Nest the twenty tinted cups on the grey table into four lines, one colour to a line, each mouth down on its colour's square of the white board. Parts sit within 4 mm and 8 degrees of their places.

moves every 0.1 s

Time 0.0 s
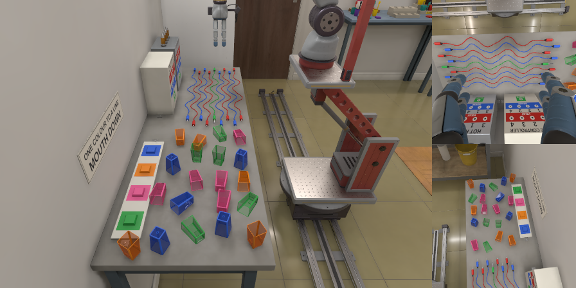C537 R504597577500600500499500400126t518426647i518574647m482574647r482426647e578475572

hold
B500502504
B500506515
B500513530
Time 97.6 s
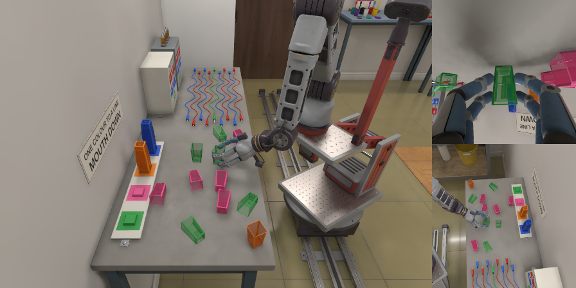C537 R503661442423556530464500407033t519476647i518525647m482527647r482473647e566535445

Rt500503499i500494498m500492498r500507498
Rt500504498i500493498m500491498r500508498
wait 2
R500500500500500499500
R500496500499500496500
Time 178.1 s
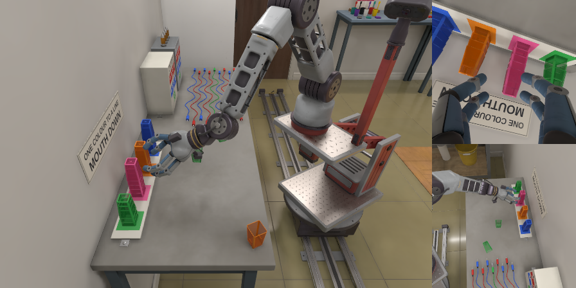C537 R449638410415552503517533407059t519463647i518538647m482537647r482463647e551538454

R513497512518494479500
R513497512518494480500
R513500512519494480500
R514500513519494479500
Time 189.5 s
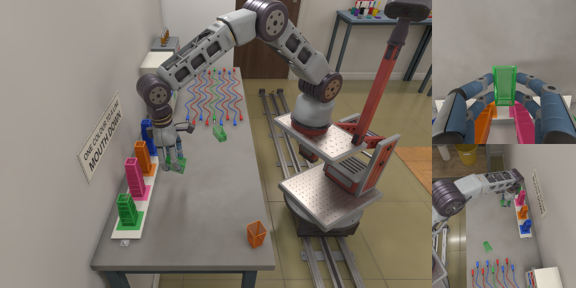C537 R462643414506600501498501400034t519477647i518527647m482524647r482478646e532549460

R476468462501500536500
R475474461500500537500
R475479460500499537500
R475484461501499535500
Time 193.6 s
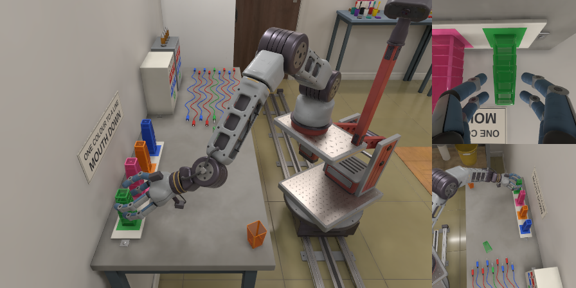C537 R436646377409541502499503400059t519463647i518538647m482537647r482463647e543562432

R515486499495503492500
R522486498490505485500
R529490498487507479500
R535492497484508475500
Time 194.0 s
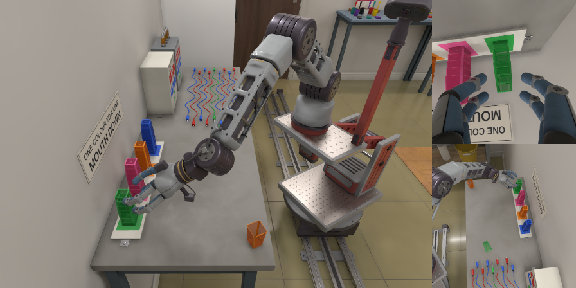C537 R446640376418558502491491401059t519463647i518538647m482537647r482463647e548553436

R538495496483509473500
R540497496482509472500
R541498496482509472500
R541498496482509472500
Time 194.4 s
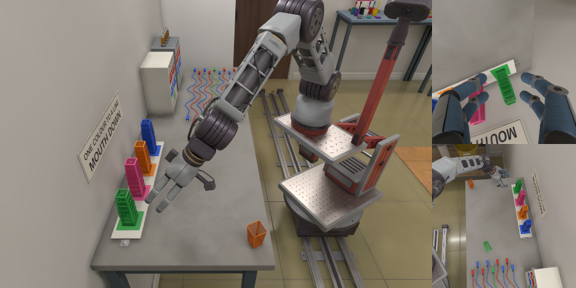C537 R461640374442581494474474407059t519463647i518538647m482537647r482463647e552544443

R542499496482509471500
R542500496482509471500
R543502496481509471500
R543502497481509471500
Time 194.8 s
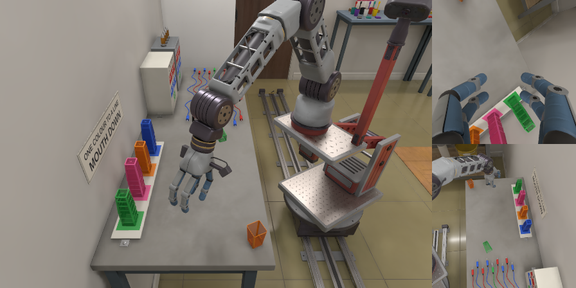C537 R482640372480594473447466422059t519463647i518537647m482537647r482463647e553538450

R543503497481508471500
R543504497481508470500
R543505497481509470500
R542506497481509470500
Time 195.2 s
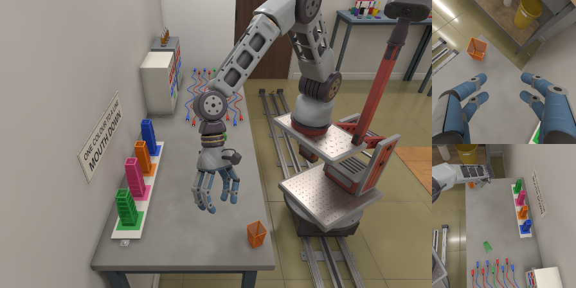C537 R501641369512585448425474439059t519463647i518537647m482537647r482463647e552536455

R542508496480509469500
R537510496481509471500
R531511497484508475500
R521513497488506481500
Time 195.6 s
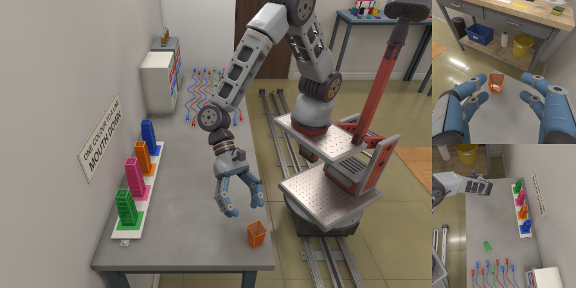C537 R518643367533559426411493455059t519463647i518537647m482537647r482463647e548538455

R513513497492504488500
R506510498495502493500
hold
hold
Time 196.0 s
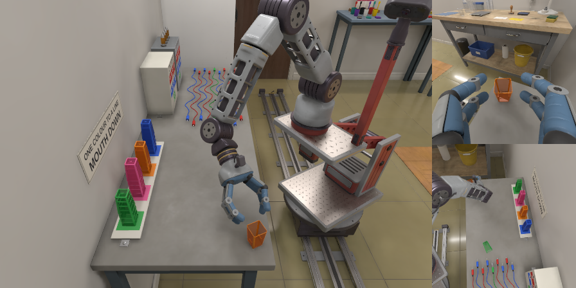C537 R521647365536548420409500459059t519463647i518537647m482537647r482463647e544542453

hold
R502506498t500501500i500499500m500499500r500501500
R504513496501499500500t500505500i500495500m500496500r500504500
R505520494m500495500r500505500
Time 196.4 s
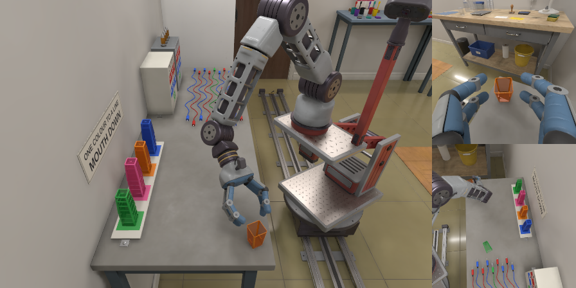C537 R522648365536548420409500459058t519463647i518537647m482537647r482463647e544544452

R505523493t500506500i500495500m500495500r500505500
R504523492t500506500i500494500m500495500r500505500
R503520493t500506500i500494500m500495500r500505500
R502515495t500507499i500494499m500494499r500505500
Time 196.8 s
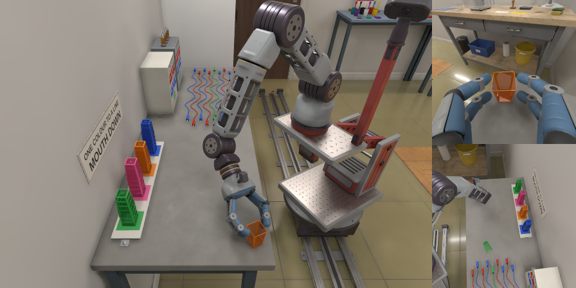C537 R524659362537549421409501458042t519472647i518530647m482530647r482470647e541550447

R502510497t500507500i500494500m500494500r500505500
Rt500502500i500499500m500495500r500505500
Rm500495500r500505500
R500501500m500499500r500505500
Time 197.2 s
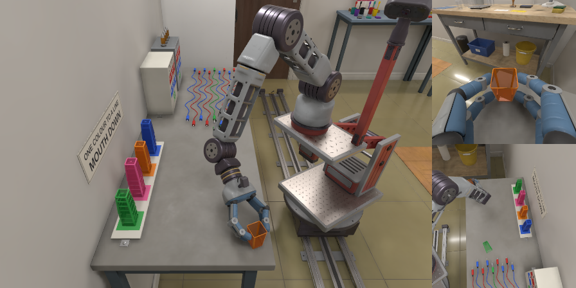C537 R524661361537549421409500458038t519474647i518528647m482525647r482476647e540551446

Rr500505500
Rt500505499i500494499m500495499r500504499
Rt500508498i500491498m500491498r500506498
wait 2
R499493500502499502500t499506498
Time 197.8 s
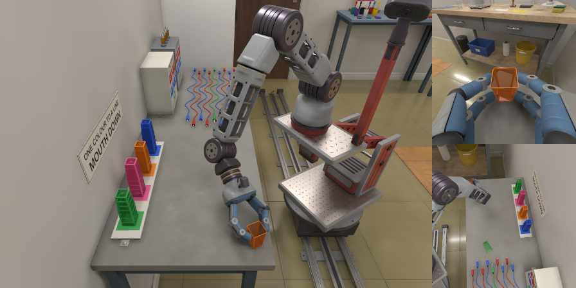C537 R524661361537549421409500458036t519476647i518527647m482525647r482477646e540552445

R498486501506498505500
R495482503513496509500
R491484505519494513500
R488487507523493517500
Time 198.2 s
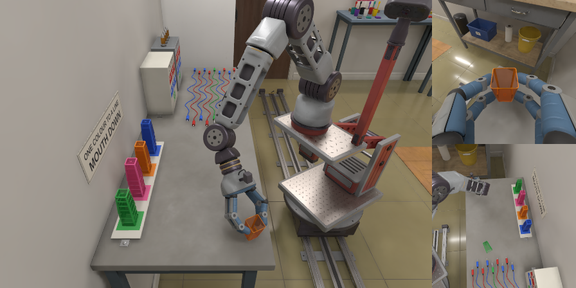C537 R521655363533569436413497451036t518476647i518527647m482525647r482477646e547544448

R486491508525493519500
R485494508526492520500
R485497509527492520500
R485500509528492521500
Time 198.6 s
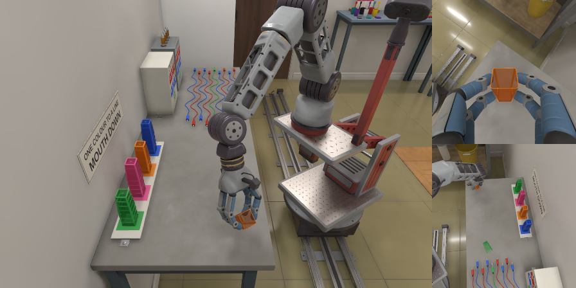C537 R515654367518592465419493441036t518476647i518527647m482525647r482477646e555540447

R484503510529491522500
R483507510530491522500
R484511510532491523500
R486516509530492523500
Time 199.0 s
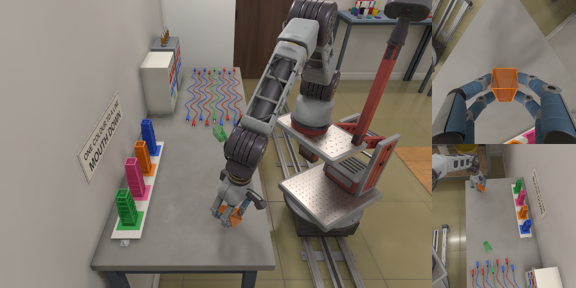C537 R506657373484598513431498428036t518476647i518527647m482525647r482477646e559545436

R490521507524493519500
R494521505517495512500
R498517502509498506500
R500510501
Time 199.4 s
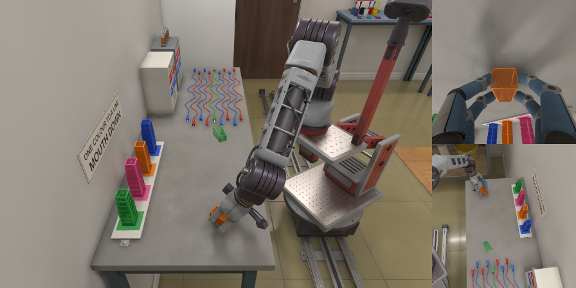C537 R503664375468590530435503424036t518476647i518527647m482525647r482477646e561555426

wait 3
Rt500503499i500495499m500495499r500503499
R500501500t500501500i500499500m500499500r500501500
Rt500499500i500501500m500501500r500499500
hold
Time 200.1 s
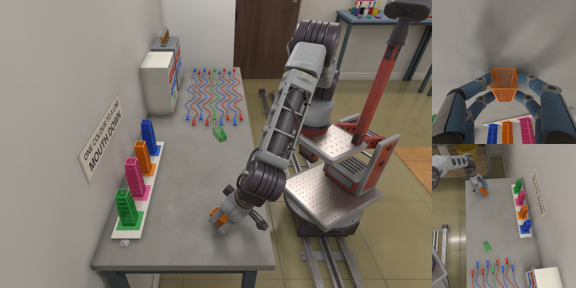C537 R503664375468590530435503424037t518475647i518528647m482525647r482476647e561555425

Rt500499500i500501500m500501500r500499500
Rt500499500i500501500m500501500r500499500
Rt500496500i500504500m500504500r500496500
Rt500493500i500507500m500507500r500492500
Rt500491500i500510500m500510500r500489500
R501498500t500492500r500491500
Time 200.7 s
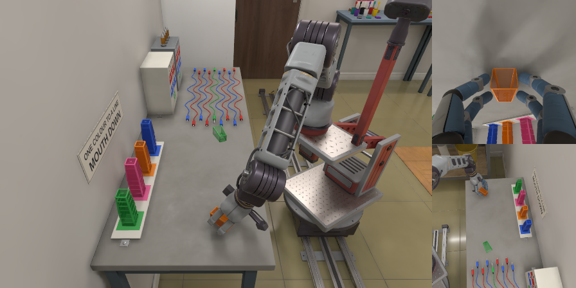C537 R503664375468590530435503424052t518467647i518535647m482532647r482469647e561555425

R501494499i500503500r500494500
R501489499498499498500
R499484500494500493500
R497482503489500487500
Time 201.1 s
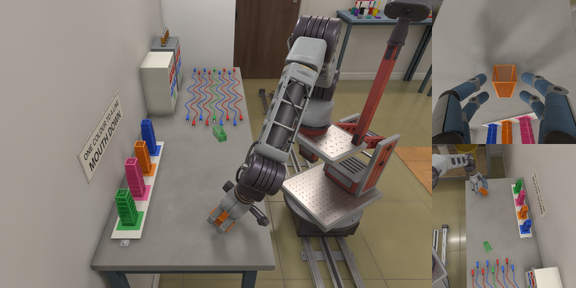C537 R504660375472592527435503424060t518463647i518538647m482537647r482463647e561552428

R493484505483500481500
R491487507479501476500
R489490508477501473500
R489493507476501474500
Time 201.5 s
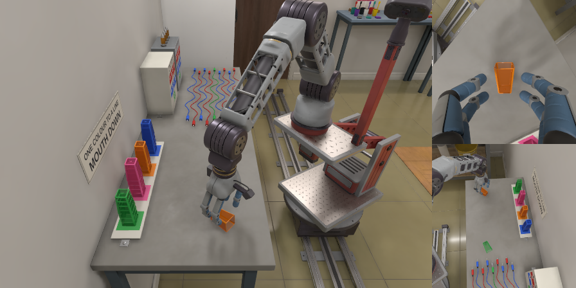C537 R502655377504600500435502424060t518462647i518538647m482537647r482463647e552546441

R490497507478501477500
R492500505482500481500
R495502503487500486500
R497502501492500491500
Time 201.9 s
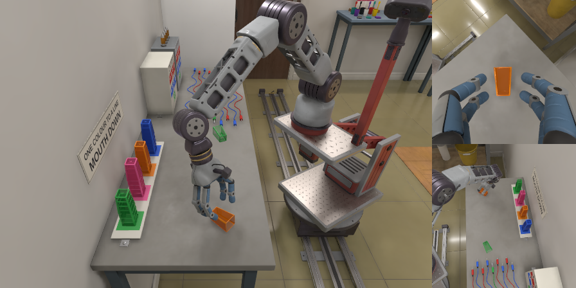C537 R499654378528593476435500424060t518462647i518538647m482537647r482463647e542548448

hold
hold
hold
hold
R501505501t500504500i500496500m500496500r500503500
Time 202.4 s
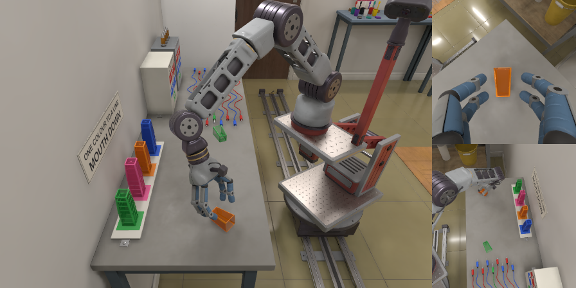C537 R499654378533590471435500424060t518462647i518538647m482537647r482463647e540549448

R502511502t500506500i500495500m500495500r500505500
R503516501i500495500m500494500r500505500
R503517499t500506499i500494499m500494499r500505499
R502516498t500506499i500494499m500494499r500505499
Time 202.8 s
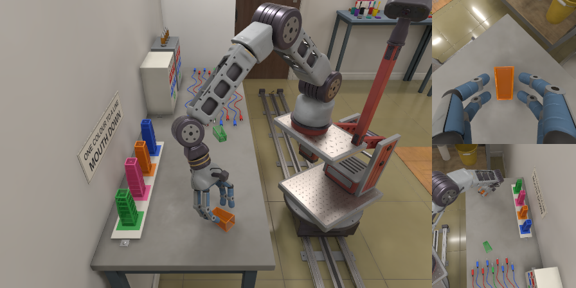C537 R500660378533590471435500424048t518469647i518533647m482531647r482468647e539551447

R502514499500501500500t500506500i500494500m500494500r500505500
R501511499t500505500i500495500m500495500
R501507499t500505500i500495500m500495500r500504500
Rt500505500i500495500m500495500r500505500
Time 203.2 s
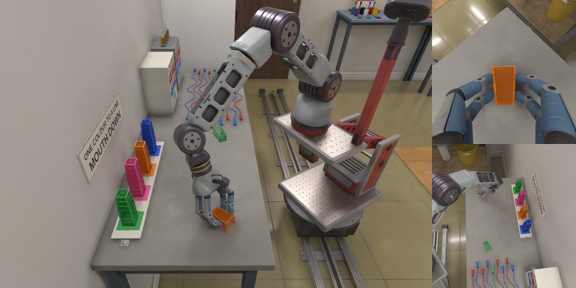C537 R501664378533590471434500425037t518475647i518527647m482525647r482472646e538553446

Rt501500500i500499500m500499500
Rr500504500
Rt500500499r500504500
Rt499503499i500497499m500498499r500501500
Rt499506499i500492498m500492498r500505499
Rt500506499i500491498r500506498
hold
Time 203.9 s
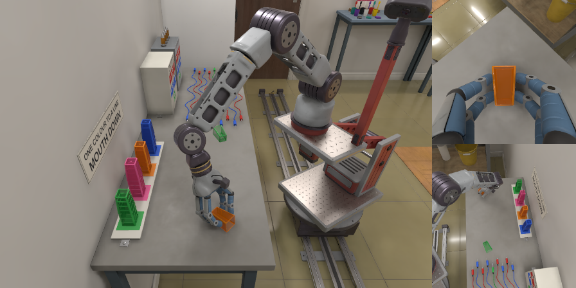C537 R501665378533590471434500425035t518475647i518526647m482523646r482477646e538553446

R500499500501500500500
R500492500502500501500
R498484501504499502500
R494473504508499505500
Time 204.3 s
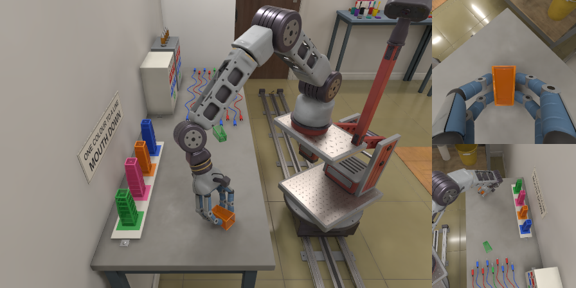C537 R500661378532591474435501424034t518475647i518526647m482523646r482477646e540552446

R489468509514498508500
R482463515520497513500
R474463521525497517500
R469465525526496521500
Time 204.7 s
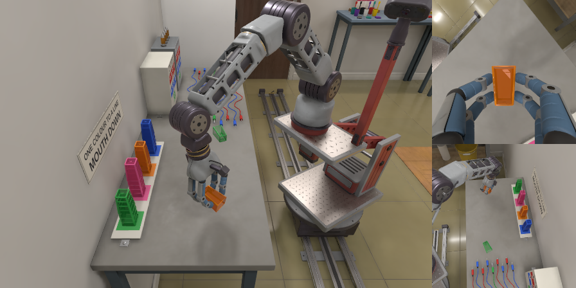C537 R492647385516599500436511424034t518475647i518526647m482523646r482477646e545548445

R466469527525495524500
R464473530523494526500
R463477531521493527500
R462481533518490528500
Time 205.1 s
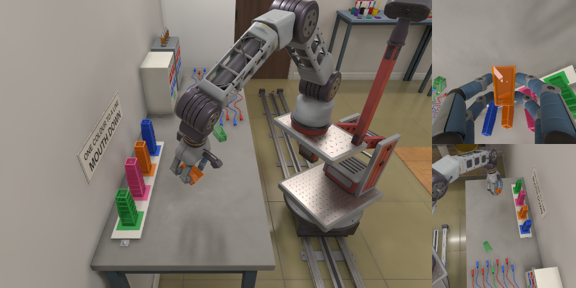C537 R476635398480592532438514423034t518475647i518526647m482523646r482477646e550545444

R461482533515488528500
R461484535512486528500
R460487536510483527500
R461489536508481525500
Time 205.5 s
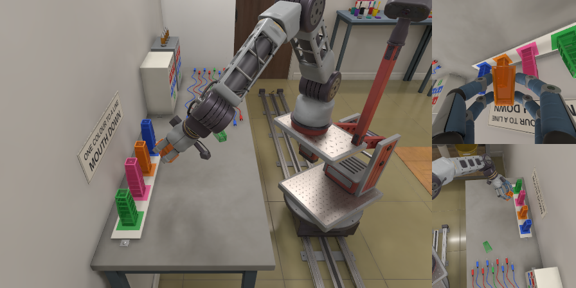C537 R461628411444573540448507415034t518475647i518526647m482523646r482477646e554539449

R462492535506479522500
R465495533504479519500
R469497530502479516500
R474501525502480512500
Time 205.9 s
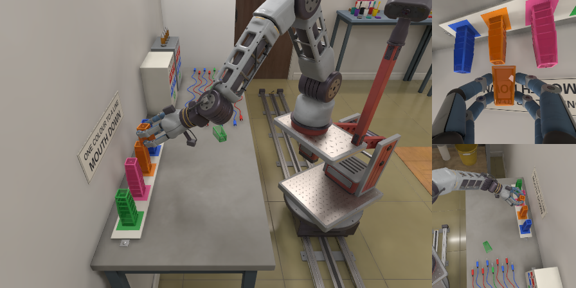C537 R443623426414547520477501403034t518475647i518526647m482523646r482477646e553533460

R479503522501481509500
R485507515501485506500
R492509509500491503500
R497508503500495501500
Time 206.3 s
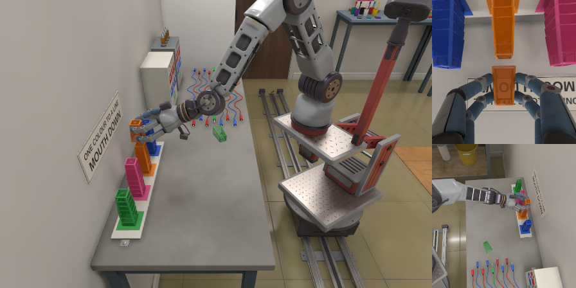C537 R436626432408538502498501400034t518475647i518526647m482523646r482477646e549533466

hold
R500501500
hold
hold
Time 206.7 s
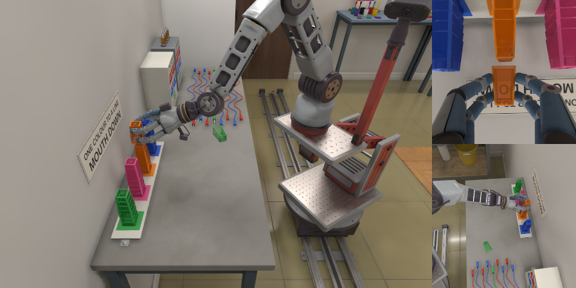C537 R436626432408538500500501400034t518475647i518526647m482523646r482477646e548533467

R501503499501500500500
R502509497501500499500
R502517497
R501524499
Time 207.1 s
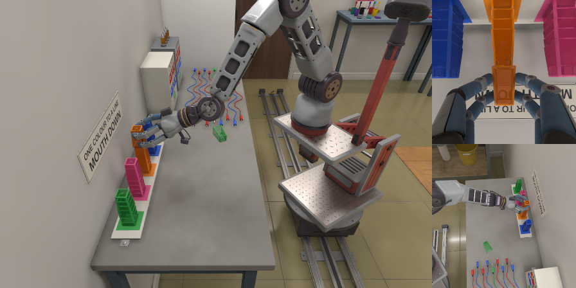C537 R437631431408539501500502400034t518475647i518526647m482523646r482477646e547534465

R500526500
R499525500
R500519500
R500512500
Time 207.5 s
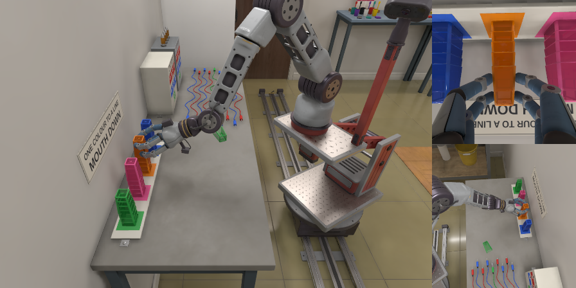C537 R437641431408539501500502400034t518475647i518526647m482523646r482477646e542540462

R500505500
R500502500
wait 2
R500501500i499494499m499495499r499506498
Rt500502499i500497499m500498499r500503499
Rt500499500i500500499m500501500r500499500
R500501500i500501500
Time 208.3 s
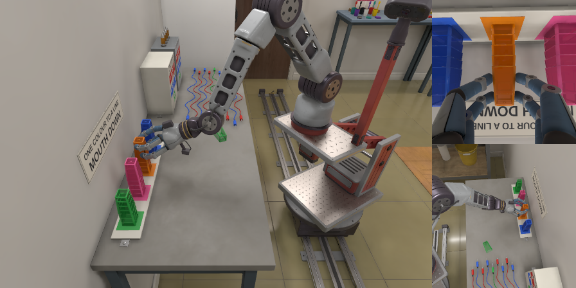C537 R437642431408539501500502400036t518475647i518526647m482524646r482477646e541540461

Rt500499500r500499500
Rt500499500i500501500m500501500r500499500
Rt500498500i500502500m500502500r500498500
Rt500495500i500505500m500507500r500494500
Rt500492500i500508500m500509500r500491500
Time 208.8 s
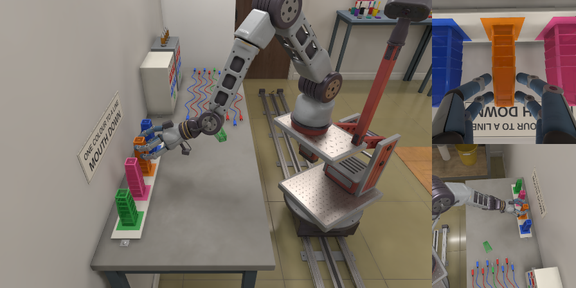C537 R437642431408539501500502400044t518470647i518530647m482528647r482472646e541540461

R500499500t500491500i500509500m500511500r500489500
R502495500i500506500
R507491501503500499500
R512487503507499497500
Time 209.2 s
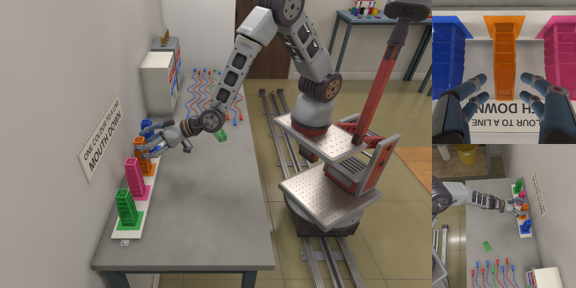C537 R439639431408540502500505400058t518463647i518537647m482537646r482463646e543539462

R517487507513497494500
R523489513521495491500
R527493517527494488500
R530496520530492486500
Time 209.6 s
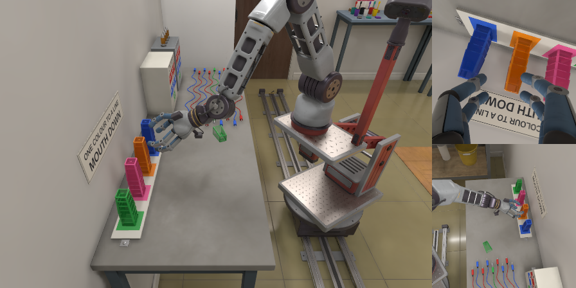C537 R449636437414551509511535407058t518463647i518537647m482537646r482463646e551531466

R533499522530490484500
R534501524530489483500
R533501525529488482500
R533503525528487481500
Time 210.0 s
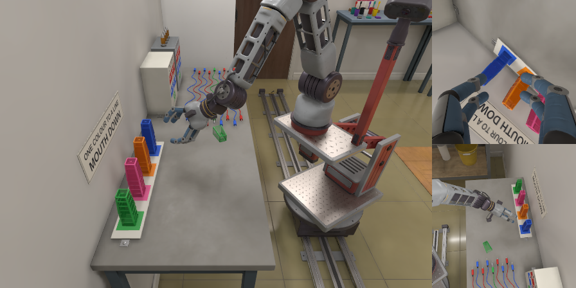C537 R463636448426565520537564433058t518463647i518537647m482537646r482463646e560525471

R534504526527486480500
R534505526526485479500
R534505526525484478500
R534506526524483477500
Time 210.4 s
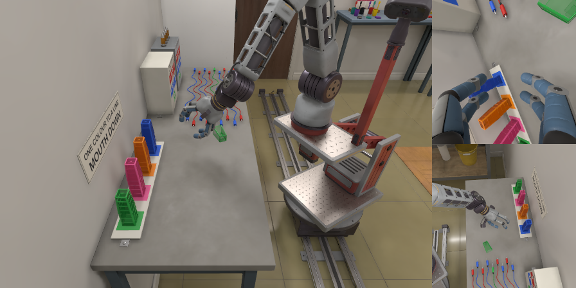C537 R479638459442575531569566469058t518463647i518537647m482537646r482463646e566521476

R534508527522482475500
R534510527521482474500
R534512526519481474500
R532514525518479473500
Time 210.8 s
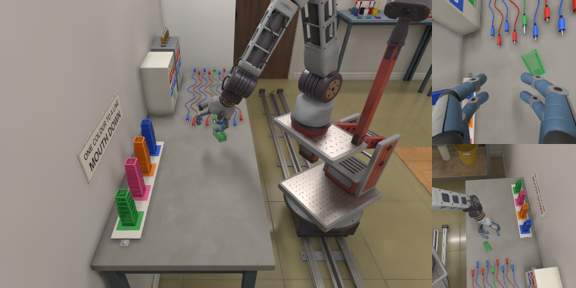C537 R494643470462583541592539508058t518463647i518537647m482537646r482463646e569519479

R529517524515479473500
R524520521512482475500
R518520516509486480500
R509519510506491487500
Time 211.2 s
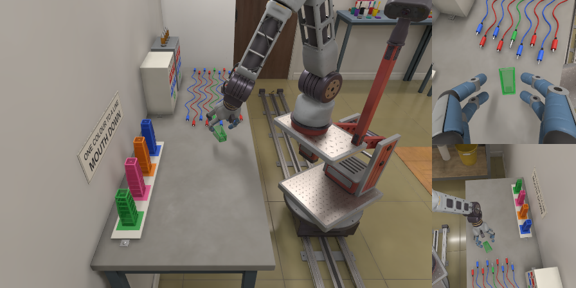C537 R504651478479586547594504534058t518463647i518537647m482537646r482463646e565521478

R503515505503495493500
R500508502501498497500
R500502501500499499500
R500500500
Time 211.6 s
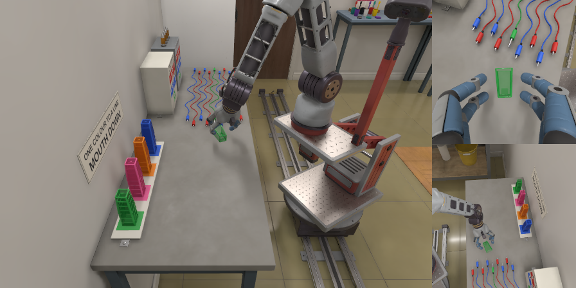C537 R504654479481586548593500537058t518463647i518537647m482537646r482463646e562522477

hold
hold
R500504500t500501500i500499500m500499500r500501500
R500509501t500505500i500495500m500496500r500504500
R499514502m500495500r500505500
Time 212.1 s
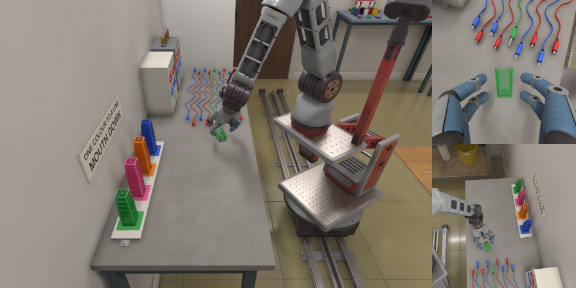C537 R504656480481586548593500537056t518464647i518536647m482536646r482464646e561523476

R499516503t500505500i500495500m500495500r500505500
R499516503t500506500i500495500m500495500r500505500
R499514503t500506500i500495500m500495500r500505500
R499510503t500506500i500495500m500495500r500505500
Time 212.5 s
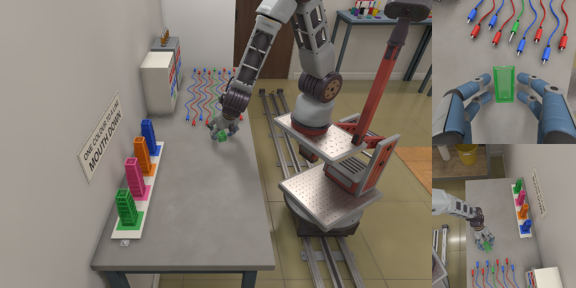C537 R503662481481586548593500537043t518472647i518530647m482531647r482470646e556526474

R500507502t500506500i500495500m500495500r500505500
Rt500506500i500495500m500495500r500505500
R500501500t500501500i500499500m500495500r500505500
Rm500495500r500505500
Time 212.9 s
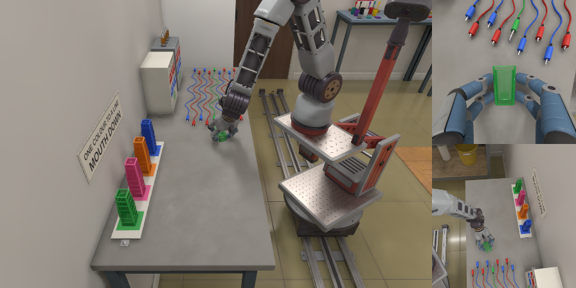C537 R503664481481586548593500537035t518476647i518527647m482526647r482475646e554527474

Rt500500499m500495500r500505500
Rt500503499i500498500m500499500r500501500
Rt500507498i500493498m500494498r500505498
Ri500492498m500493498r500506498
Ri500492498
R500499500m500493498
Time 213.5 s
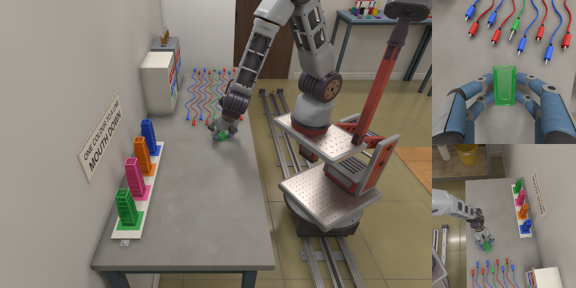C537 R503664481481586548593500537034t518476647i518526647m482524647r482478646e554527474

R499493499500501501500
R498484497499503503500
R494474491497506507500
R490468484495509511500
